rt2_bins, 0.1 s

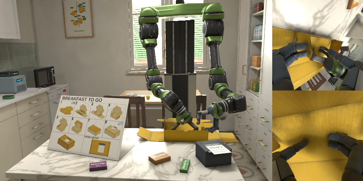R 520 16 862, 1 3 -100, -6 -100 -3, 48, tips 0 -33 129, 12 32 129, -12 32 129. L 573 102 940, 9 -64 -76, 28 -72 64, 49, tips 0 33 130, 12 -33 131, -12 -32 131. Base. Camera 1841 -29 1381, -97 -17 -18, -16 99 -4

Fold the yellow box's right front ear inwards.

0 128 128 128 128 128 128 156 128 128 128 128 128 128 128 128 128 133 119 125 131 134 139 159 128 128 128 128 128 128 128 128 128 128 128 128
